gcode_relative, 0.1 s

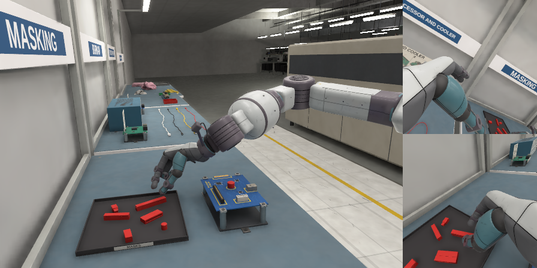R 793 -629 63, 64 10 -76, 15 -99 -1, 14, tips 21 34 153, 23 82 155, 8 54 93. L 713 39 357, 19 -92 -34, -96 -10 -26, 119, tips 21 13 152, 30 -130 154, 6 -130 154. Base. Camera 1048 144 434, -44 -86 -26, -88 47 -3

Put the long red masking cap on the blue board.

T1 G91 G1 X3.1 Y-1.4 Z-4.0 A0.1 B0.3 C-0.3 S14.0
